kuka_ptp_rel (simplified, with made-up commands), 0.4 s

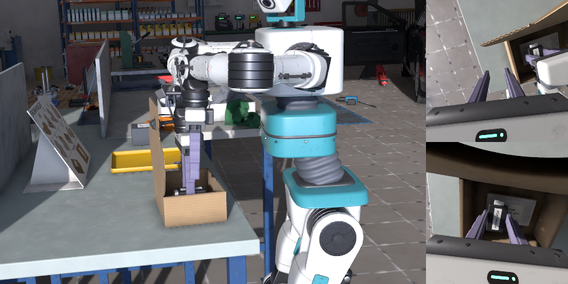R joints 94 -4 -109 93 94 -71 85, 354 82 871, 0 0 -100, 18 -98 0, 47. L joints 102 62 -100 135 91 -85 73, 333 225 962, 5 0 -100, 1 -100 0, 40. Torso joints 384. Base. Camera 306 1618 1355, -1 -97 -22, -100 2 -4

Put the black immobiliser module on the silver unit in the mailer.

R: PTP_REL {A1 -2.70, A2 -0.84, A3 -1.86, A4 -2.02, A5 -1.87, A6 1.39, A7 -0.50}
R: GRIP(60.0)
L: PTP_REL {A1 -0.04, A2 -0.03, A3 -0.03, A4 -0.05, A5 -0.04, A6 0.03, A7 -0.02}
